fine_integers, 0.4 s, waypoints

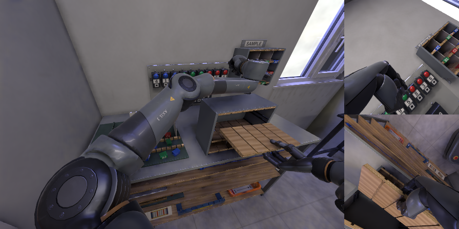R 627 -5 199, 53 84 10, 0 12 -99, 7, tips 19 41 121, 25 64 125, 6 64 124, -14 64 122. L 864 292 402, 51 56 -65, -53 -39 -75, 0, tips 24 -43 81, 23 -47 124, 6 -44 75, -13 -40 67. Base. Head 44 33. Camera 115 62 549, 61 58 -54, 69 -72 0
62743,-478,19900,-14154,4549,-4002,698,1882,4095,12073,2509,6448,12476,560,6437,12410,-1409,6418,12201,86400,29224,40153,-20822,9720,-3154,0,2387,-4344,8080,2347,-4707,12379,560,-4383,7520,-1308,-3990,6650,0,0,0,7633,5749

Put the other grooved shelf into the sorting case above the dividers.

62806,-221,20024,-14355,4350,-4216,0,2304,6800,10571,2307,4411,11746,560,5332,11950,-1513,6063,12109,86333,29178,40195,-20818,9740,-3139,0,2397,-4395,8088,2351,-4648,12394,560,-4422,7493,-1297,-3991,6640,5,0,-4,7626,5749
